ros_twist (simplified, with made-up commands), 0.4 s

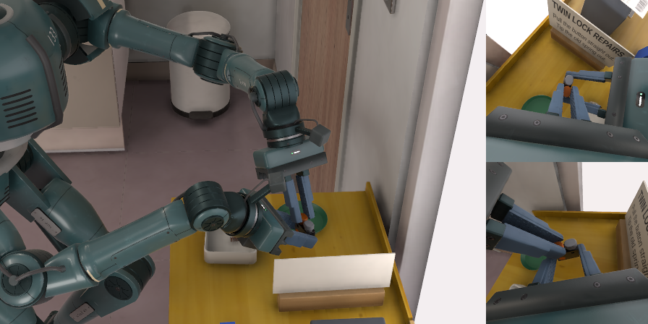R 649 -12 62, 51 64 -57, 78 -63 0, 41. L 643 2 91, 40 -31 -86, -60 -80 1, 14. Base. Camera 954 -911 920, -33 73 -60, 91 42 1

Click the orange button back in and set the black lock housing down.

right_twist: {linear: {x: 0.000, y: 0.000, z: 0.000}, angular: {x: 0.00, y: 0.00, z: 0.00}}
right_gripper: {position: 0.031}
left_twist: {linear: {x: -0.001, y: 0.001, z: 0.000}, angular: {x: 0.01, y: -0.01, z: 0.00}}
left_gripper: {position: 0.025}
cmd_vel: {linear: {x: 0.000, y: 0.000}, angular: {z: 0.000}}
